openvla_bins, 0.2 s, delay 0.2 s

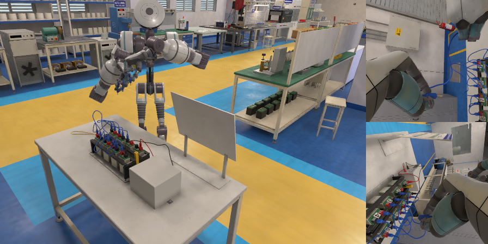R -410 -213 1606, -45 87 -21, 78 26 -57, 0, tips 22 46 153, 24 73 154, 9 55 79. L -298 -249 1436, -9 96 -28, 99 10 5, 0, tips 22 -44 153, 24 -71 155, 9 -55 79. Base. Camera 920, 3 -90 -44

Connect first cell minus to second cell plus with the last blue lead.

131 126 106 128 136 128 0 128 128 128 128 128 128 128 128 128 131 164 133 129 121 125 0 128 128 128 128 128 128 128 128 128 128 128 128
